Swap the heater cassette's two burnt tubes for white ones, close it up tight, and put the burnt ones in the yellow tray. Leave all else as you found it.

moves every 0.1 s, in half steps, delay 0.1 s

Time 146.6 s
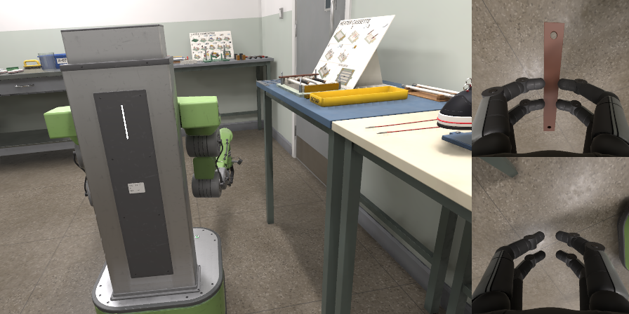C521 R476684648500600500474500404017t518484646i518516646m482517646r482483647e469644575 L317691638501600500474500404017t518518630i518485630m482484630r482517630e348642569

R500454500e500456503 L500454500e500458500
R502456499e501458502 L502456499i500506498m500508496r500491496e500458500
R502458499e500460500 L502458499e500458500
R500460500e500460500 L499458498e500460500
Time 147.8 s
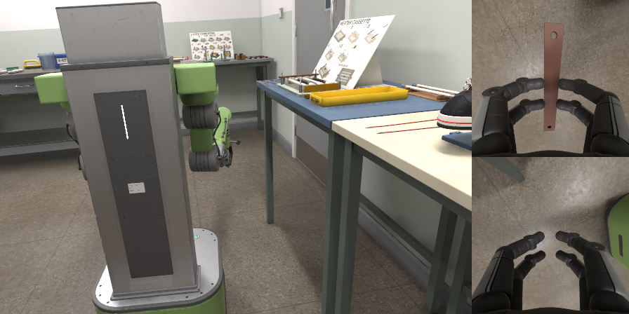C521 R476658648500600500474500404017t518484646i518516646m482517646r482483647e469618575 L317665638501600500474500404017t518517630i518485630m482484630r482517630e348616569

R499460498e500462503 L500458500e501460502
R500462500e501462502 L500462500e501462502
R502462499e501462502 L500462500e501462502
R502462499e500462500 L502462499e500462500
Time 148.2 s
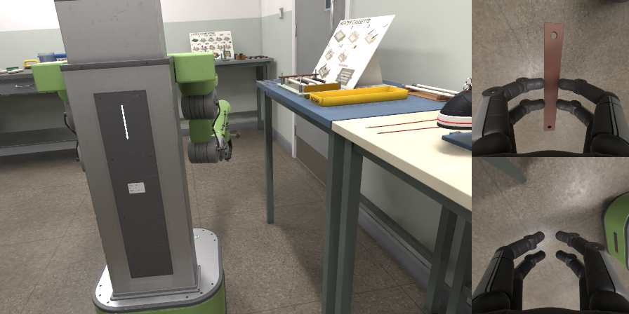C521 R476649648500600500474500404017t518484646i518516646m482517646r482483647e469610575 L317656638501600500474500404017t518517630i518485630m482484630r482517630e348607569

R500460500e500462500 L502458499e500462500
R499460498e500462503 L500460497e500462500
R500460497e500462503 L499460498e500462500
R502462499e501464502 L500460500e501462502
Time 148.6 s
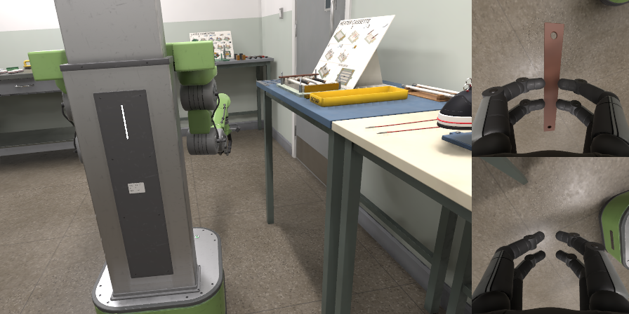C521 R476641648500600500474500404017t518484646i518516646m482517646r482483647e469601575 L317648637501600500474500404017t518517630i518485630m482484630r482517630e348599569

R500462500e501464502 L500462500e501464502
R500466500e500466500 L500466500e501466502
R500474497e499470498 L500472500e502470499
R500482497e500480497 L500482497e502478499
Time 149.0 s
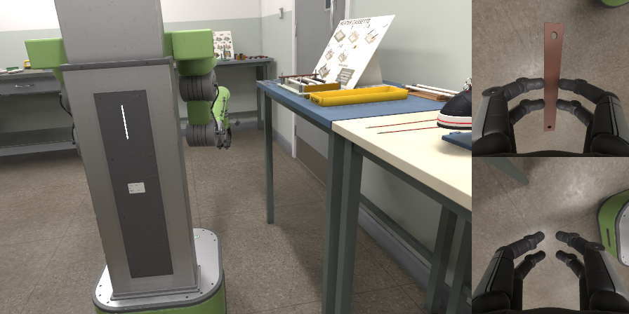C521 R476634648500600500474500404017t518484646i518516646m482517646r482483647e469594575 L317641638501600500474500404017t518517630i518485630m482484630r482517630e348592569

Re500490500 Le502490499
L502496499
hold
hold
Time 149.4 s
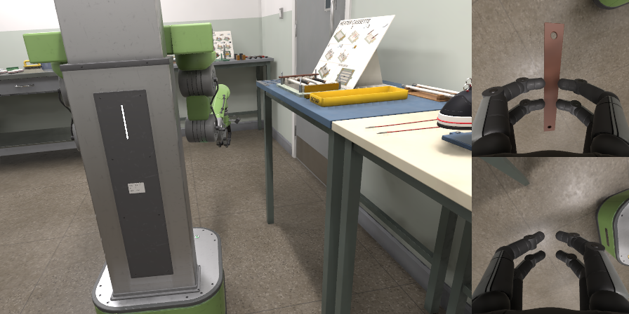C521 R476632648500600500474500404017t518484646i518516646m482517646r482483647e469593575 L317639638501600500474500404017t518517630i518485630m482484630r482517630e348590569

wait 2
R500496500e501498502 L499496498e500498500
R500490500e501492502 L499490498e500492500
R500484497e500486500 L502482499e500484500
R500476497e500478500 L502476499e500478500
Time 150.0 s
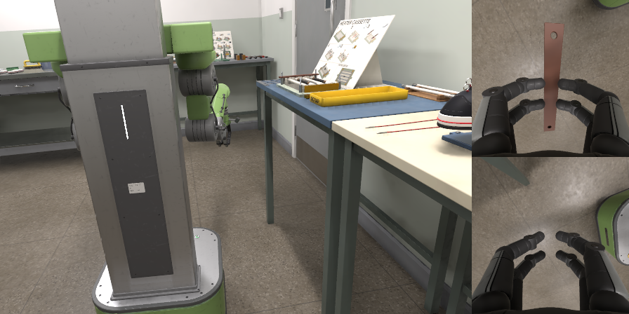C521 R476631648500600500474500404017t518484646i518516646m482517646r482483647e469591575 L317638638501600500474500404017t518517630i518485630m482484630r482517630e348589569

R502470499e501474502 L502470499e500474500
R500464500e501470504 L500464500e500470503
R500460500e501466504 L500458500e500466503
R500460500e500464503 L499460498e500464503
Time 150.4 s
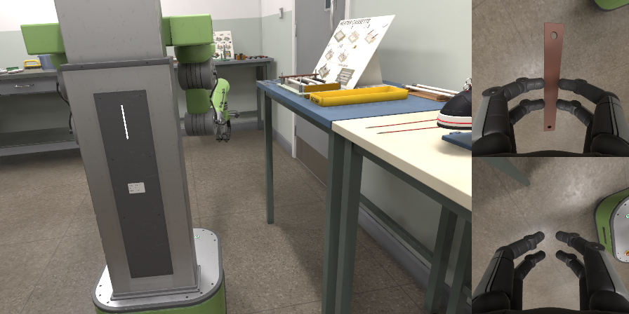C521 R476623648500600500473500404017t518484646i518516646m482517646r482483647e469585575 L317630638501600500474500404017t518517630i518485630m482484630r482517630e348582569

R500464497e500466500 L499464498e500466500
R500466497e500466500 L500466497e501468502
R502466499e501466502 L502464499e501466502
R502464499e500466503 L502462499e501464502
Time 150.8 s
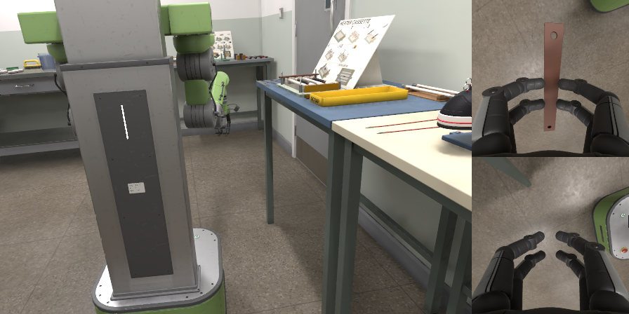C521 R476616648500600500473500404017t518484646i518516646m482517646r482483647e469577575 L317623638501600500474500404017t518517630i518485630m482484630r482517630e348575569

R499464498e500466503 L500464500e501466502
R499466498e500466503 L499466498e501468502
R500466497e501468502 L499466498e501468502
R502464499e501468502 L502464499t500497499r500491494e501466502
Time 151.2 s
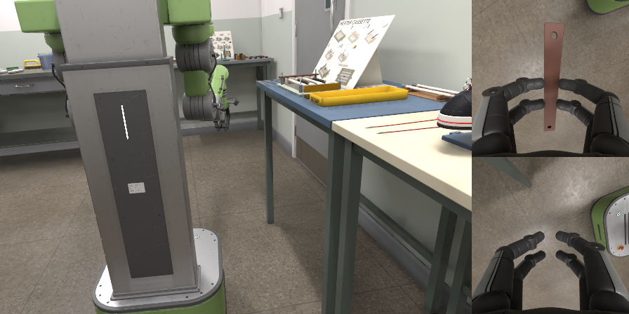C521 R476609648500600500474500404017t518484646i518516646m482517646r482483647e469570575 L317616638501600500474500404017t518517630i518485630m482484630r482517630e348568569

R502468499e500468503 L502466499e501466502
R502466499e500466503 L502466499e501466502
R500464497e500464503 L500464497e501466502
R499464498e498466501 L499464498e501466502
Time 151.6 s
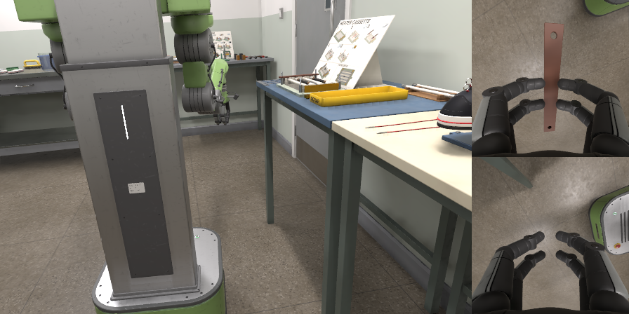C521 R476601648500600500474500404017t518484646i518516646m482517646r482483647e469563575 L317608638501600500474500404017t518517630i518485630m482484630r482517630e348560569

R499466498e500466503 L499464498e500466503
R500466500e500466503 L502464499e501466502
R502462499e500466503 L502462499e501466502
R500464497e501468502 L502464499e501466502
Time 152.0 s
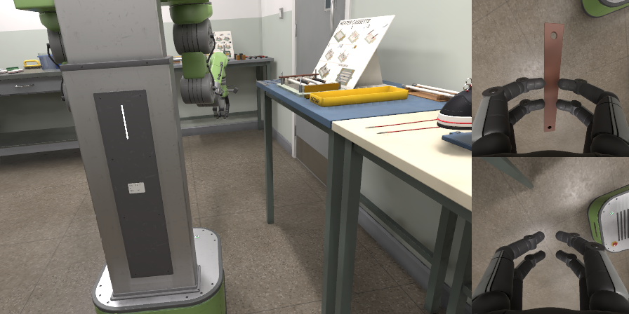C521 R476594648500600500474500404017t518484646i518516646m482517646r482483647e469555575 L317601638501600500474500404017t518517630i518485630m482484630r482517630e348553569

R500466497e501468502 L500466500e500466503
R500468497e500468503 L500468497e501468502
R502468499e500468503 L500466497e501468502
R502468499e500468503 L500466500e501468502
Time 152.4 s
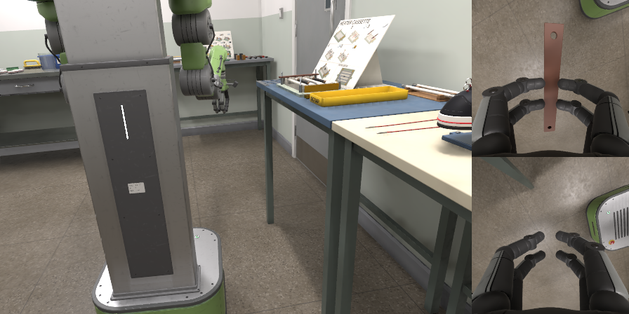C521 R476587648500600500474500404017t518484646i518516646m482517646r482483647e469548575 L317594638501600500474500404017t518517630i518485630m482484630r482517630e348546569

R502466499e500468503 L500466500e500468503
R499466498e500468503 L500466497e501468502
R499466498e500468503 L500466497e500468500
R500466497e500468503 L500468497e501468502
